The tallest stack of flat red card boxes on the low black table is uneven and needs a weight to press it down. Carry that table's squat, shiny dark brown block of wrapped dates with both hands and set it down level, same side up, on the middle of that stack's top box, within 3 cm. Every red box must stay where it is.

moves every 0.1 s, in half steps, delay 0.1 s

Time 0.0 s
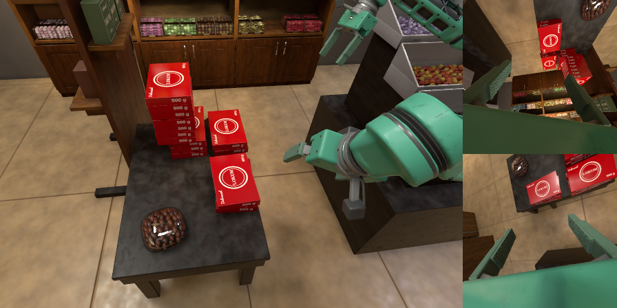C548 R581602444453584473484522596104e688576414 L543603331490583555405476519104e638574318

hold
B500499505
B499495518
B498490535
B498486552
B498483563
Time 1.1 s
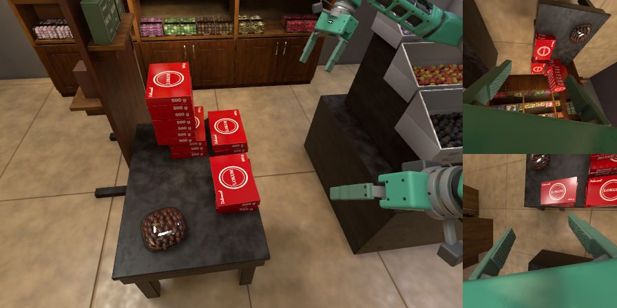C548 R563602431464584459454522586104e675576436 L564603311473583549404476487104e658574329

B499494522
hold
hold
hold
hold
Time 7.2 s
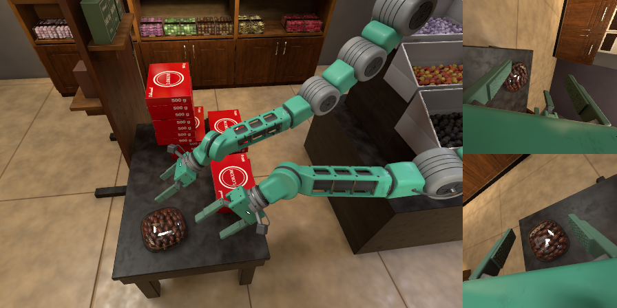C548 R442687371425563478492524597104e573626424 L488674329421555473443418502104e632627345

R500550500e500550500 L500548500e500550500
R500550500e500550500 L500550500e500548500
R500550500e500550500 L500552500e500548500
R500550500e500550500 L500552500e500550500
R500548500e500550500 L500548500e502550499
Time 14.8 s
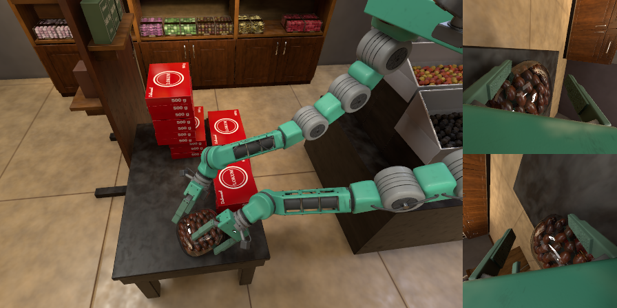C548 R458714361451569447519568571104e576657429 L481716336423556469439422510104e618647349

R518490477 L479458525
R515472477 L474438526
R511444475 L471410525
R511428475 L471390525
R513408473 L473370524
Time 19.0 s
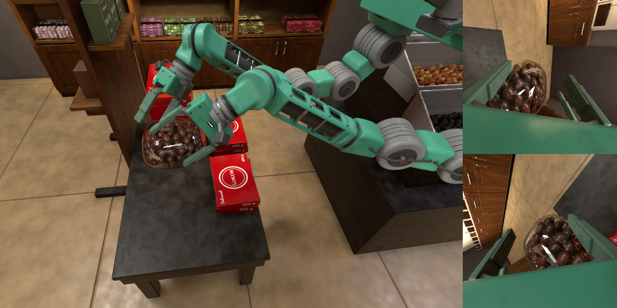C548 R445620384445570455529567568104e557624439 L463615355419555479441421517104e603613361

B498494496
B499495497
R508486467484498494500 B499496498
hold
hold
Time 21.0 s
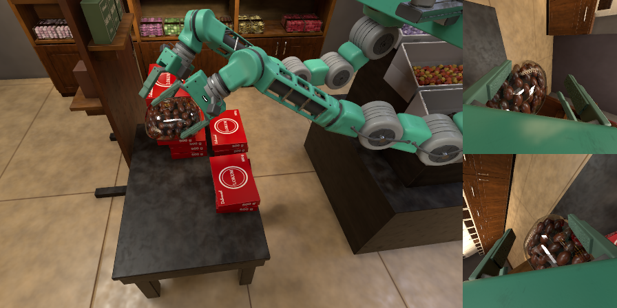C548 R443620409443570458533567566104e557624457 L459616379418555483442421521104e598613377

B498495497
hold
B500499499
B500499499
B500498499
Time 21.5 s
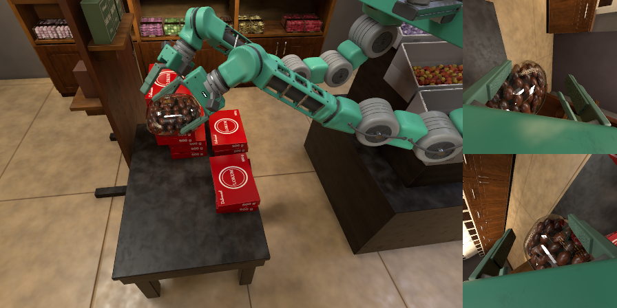C548 R442620413442570458534567566104e557624460 L458616383418555484443421521104e598613380

B499496498
B499495497
B498493496
B498492495
B498491495
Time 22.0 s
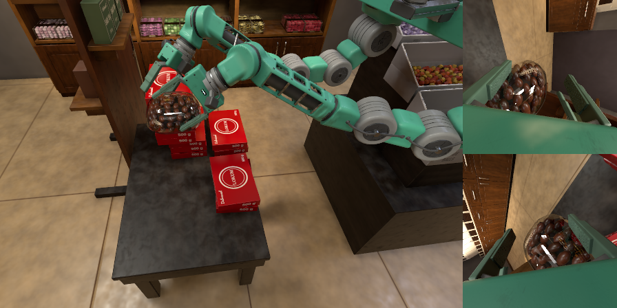C548 R442620418442570459534567566104e557624464 L457616388418555485443421522104e597613383

B498490494
B497490494
B497489494
B497489494
B498490494
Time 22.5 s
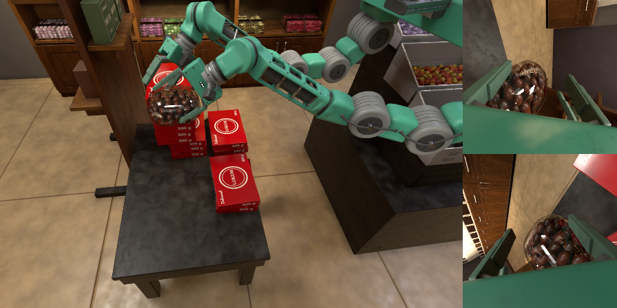C548 R441620426441570460536567565104e558624470 L456615396418555486443421523104e595613388

B498491494
B498492495
B498493496
B499494496
B499495497
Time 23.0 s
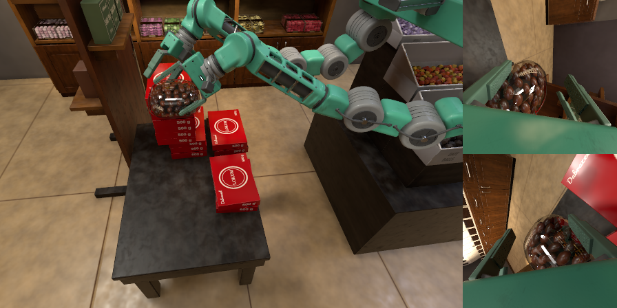C548 R440620436440570461537567564104e558624477 L455616405417555488444421524104e594613395

hold
B500499499
B500499499
B499497499
B499496498
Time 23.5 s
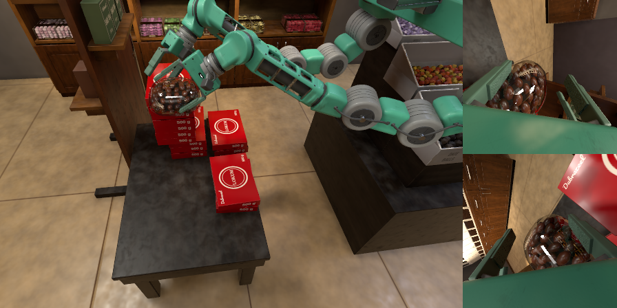C548 R440620438440570461537567564104e558624479 L454616407417555488444421524104e593613396

B499494497
B498493496
B498492495
B498491494
B498490494
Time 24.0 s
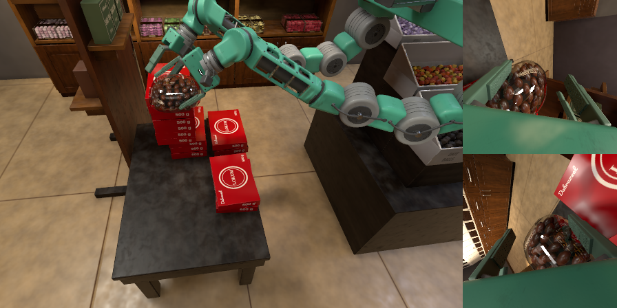C548 R440620444440570462538567564104e558624484 L454616413417555490444421525104e592613401

B497489494
B497489494
B498490494
B498490494
B498491494
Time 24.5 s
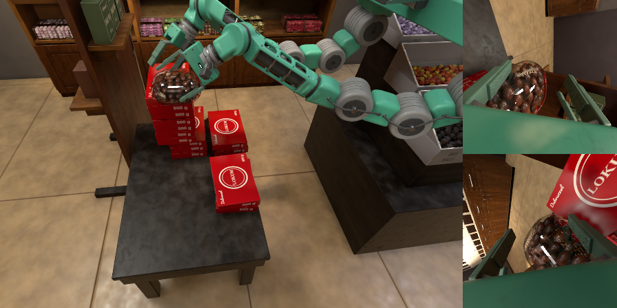C548 R439620454439570464540567563104e558624491 L453616423417555491445421526104e591613407

B498492495
B498493496
B499494497
B499496498
hold
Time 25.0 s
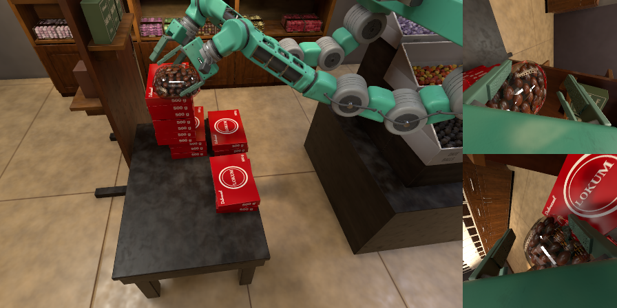C548 R439620461438570464541567562104e559624496 L452616430417555493445421527104e590613412

B500499499
B500498499
B499497498
B499496497
B499494496
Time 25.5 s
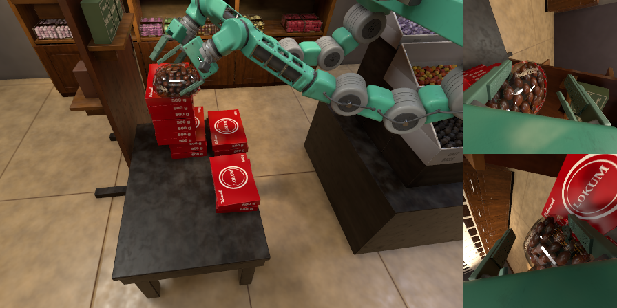C548 R439620463438570465541567562104e559624497 L452615431417555493445421527104e590613413

B498492496
B498491495
B498491494
B498490494
B497490494
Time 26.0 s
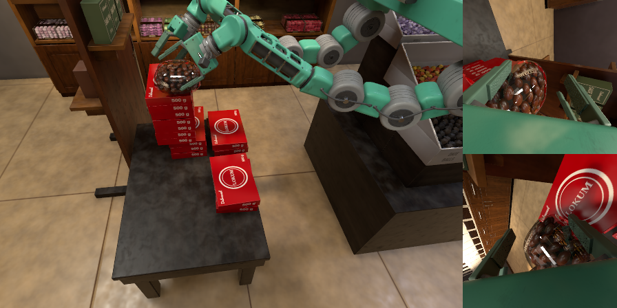C548 R439620470438570466542567561104e559624502 L451616438417555494446421528104e589613417

B497489494
B497490494
B498490494
B498491495
B499492496
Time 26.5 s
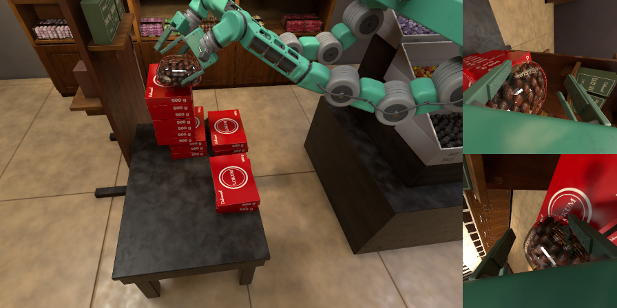C548 R440620481437570467543567560104e561624511 L451616449417555496446421530104e588613425

B499494496
B499495497
B499497498
hold
hold
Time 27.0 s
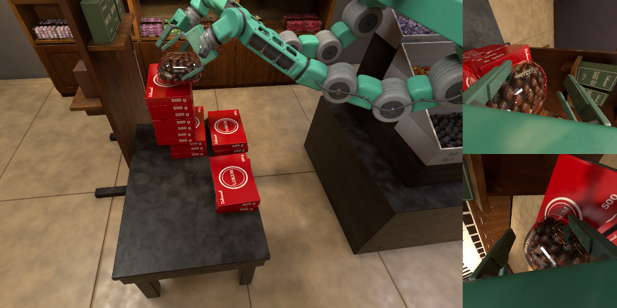C548 R440620486436570468544567560104e561624513 L451616454417555497447421530104e588613428

hold
hold
hold
hold
B500500499
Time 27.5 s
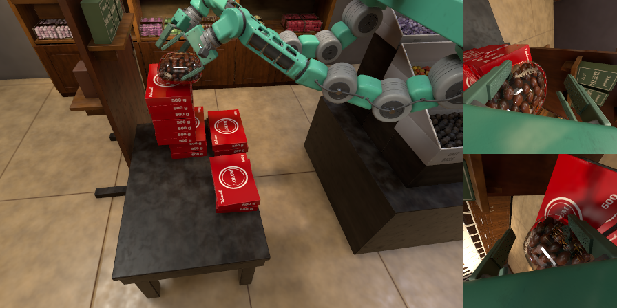C548 R440620486436570468544567560104e561624513 L451615453417555497447421530104e588613428

B501500496
B502500491
B502499487
B502499485
B502500486
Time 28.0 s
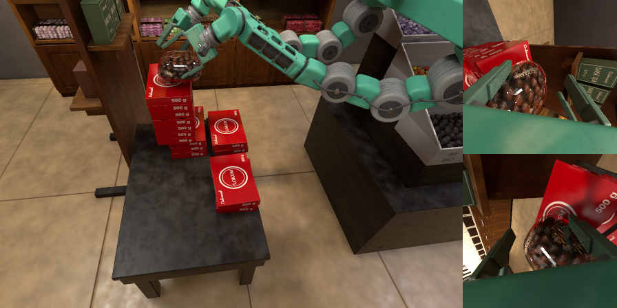C548 R440620490436570469545567559104e561624515 L450616457417555499447421531104e586613429

B502500489
B501500494
hold
hold
R498486467 L497496534
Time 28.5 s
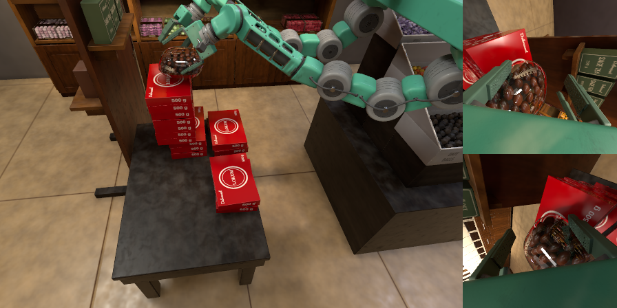C548 R440620497435570471547567557104e562624518 L449615464417555502449421533104e585613431

R487482465 L483498532
R470480462 L467502529
R448484458 L443504526
R434496456 L431506524
R441514456 L439514524
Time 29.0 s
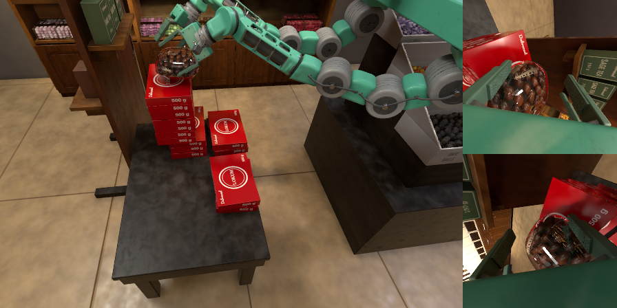C548 R435620496435570471547567558104e560619517 L444618463417555502448421533104e582609430

R461528459 L457524529
R483534463 L478532531
R494532465 L492528533
R500520466 L494516533
R498512467 L494504533
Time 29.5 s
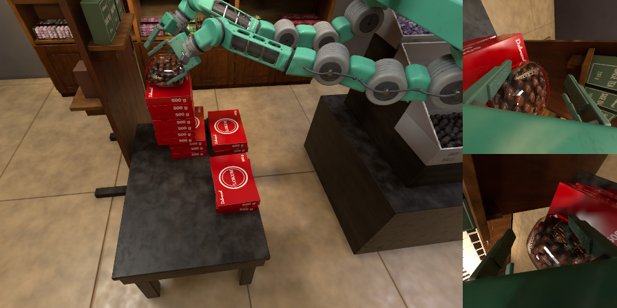C548 R426628494435570471547567557104e556615517 L436627461417555502448421533104e577600430

hold
L497498534
hold
hold
R496498491 L504498509
R490496514 L513496488
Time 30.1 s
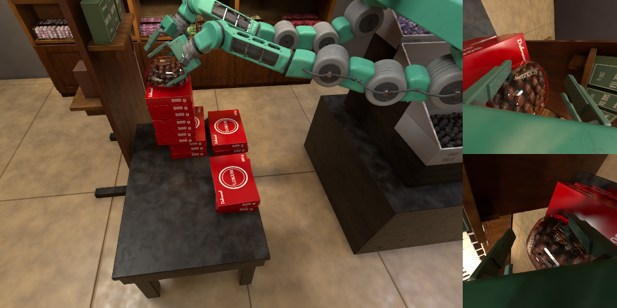C548 R425629494435570471547567557104e556615517 L435627461416555502449421533104e577602430

R495492531 L521492475
R510486545 L531486468
R541478540 L553480482
R568468540 L579472493
R590466534 L596468507
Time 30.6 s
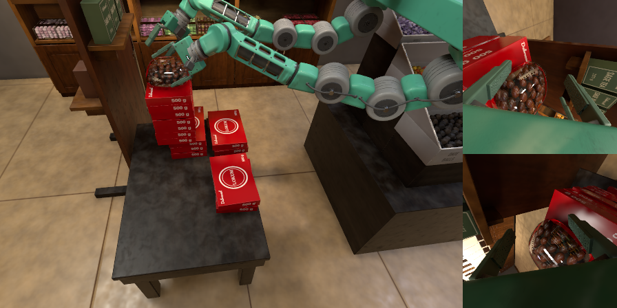C548 R427626501435568466547571553104e557616521 L441624457416553507451418528104e583615426

R599466532 L604466514
R601466528 L603466520
R599464525 L601466521
R595468523 L596468520
R584474518 L586474520
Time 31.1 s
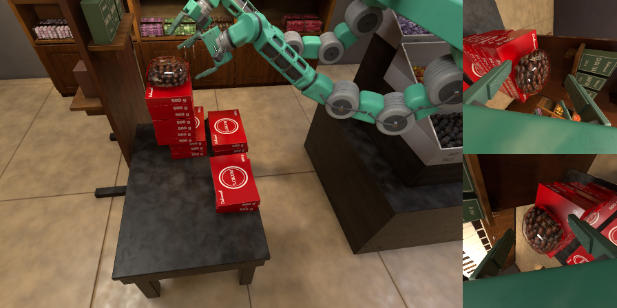C548 R452617509435568466547571553104e570631525 L467615460415553508451417528104e598630426

R564482513 L565482515
R543486509 L543488511
R521492505 L519494506
hold
hold
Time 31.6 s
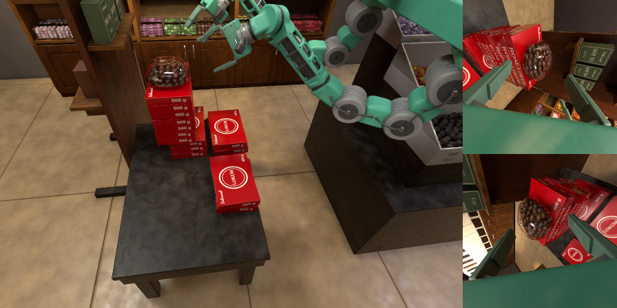C548 R464613511435568466547571553104e575634526 L479612463416553508451417528104e603633427

hold
hold
hold
hold
hold
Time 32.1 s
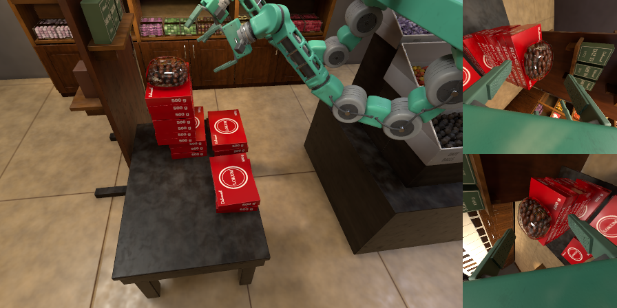C548 R464613511435568466547571553104e575634526 L479612463416553508451418528104e603633427

hold
hold
hold
hold
hold
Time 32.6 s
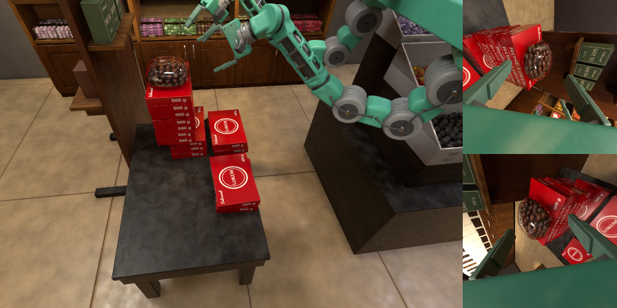C548 R464613511435568466547571553104e575634526 L479612463416553508451418528104e603633427

done
